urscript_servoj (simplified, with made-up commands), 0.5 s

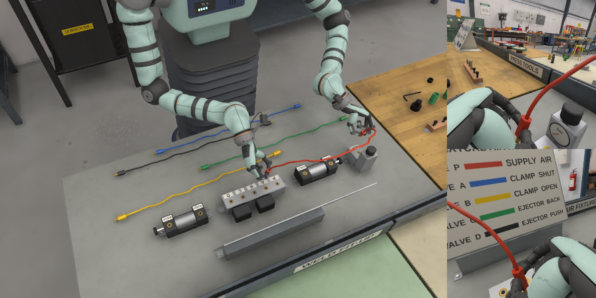R joints 26 8 -38 88 -8 -65 137, 553 -16 82, 52 58 -63, 72 -69 -4, 2, tips 16 28 90, 15 48 92, 5 38 53. L joints 20 45 -37 101 8 -81 172, 538 324 83, 74 -21 -64, -26 -97 2, 2, tips 15 -28 90, 15 -48 91, 5 -38 53. Torso joints 245. Base. Camera 1046 -336 969, -57 20 -80, 37 93 -2
right: servoj([0.4602, 0.1444, -0.6577, 1.5370, -0.1385, -1.1340, 2.3936])
right: rq_move(249)
right: set_thumb([0.016, 0.028, 0.090])
right: set_index([0.015, 0.048, 0.092])
right: set_middle([0.005, 0.038, 0.053])
left: servoj([0.3524, 0.7862, -0.6499, 1.7647, 0.1340, -1.4178, 3.0034])
left: rq_move(249)
left: set_thumb([0.015, -0.028, 0.090])
left: set_index([0.015, -0.048, 0.091])
left: set_middle([0.005, -0.038, 0.053])
set_torso([0.245])
set_base([0.000, 0.000, 0.0000])

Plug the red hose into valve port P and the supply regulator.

right: servoj([0.4652, 0.1372, -0.6593, 1.5186, -0.1542, -1.1254, 2.4081])
right: rq_move(255)
right: set_thumb([0.016, 0.035, 0.087])
right: set_index([0.017, 0.040, 0.087])
left: servoj([0.3521, 0.7582, -0.6457, 1.7429, 0.0999, -1.4204, 3.0162])
left: rq_move(255)
left: set_thumb([0.016, -0.042, 0.084])
left: set_index([0.019, -0.034, 0.081])
left: set_middle([0.005, -0.037, 0.053])
set_base([0.000, 0.000, 0.0001])
